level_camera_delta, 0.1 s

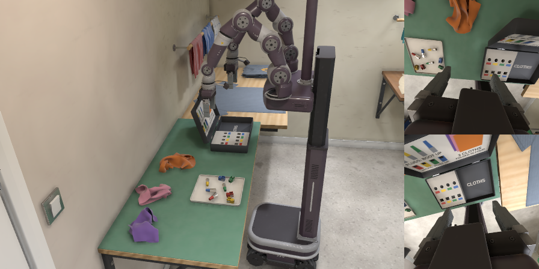R 136 718 1962, 0 100 0, 30 0 95, 94. L -3 749 1667, 0 100 0, 30 0 95, 94. Base. Camera 1040, -3 47 88, 100 6 0

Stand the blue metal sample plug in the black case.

R500500500500500500500 L500500500500500500500 B502547502
